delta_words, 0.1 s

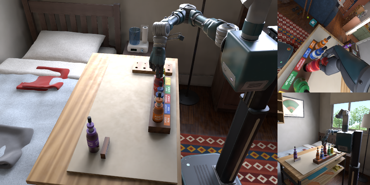R 119 701 1025, 1 100 8, -15 8 -98, 14, tips 16 33 123, 24 62 125, 6 63 125, -11 42 56, -22 42 51. Base. Camera 934, 1 63 78, 100 -2 0

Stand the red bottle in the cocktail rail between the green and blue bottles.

R right 9 down 2 tipaway 0 close 14t502521492i498489497m499489496r500500500l500500500 B500500500
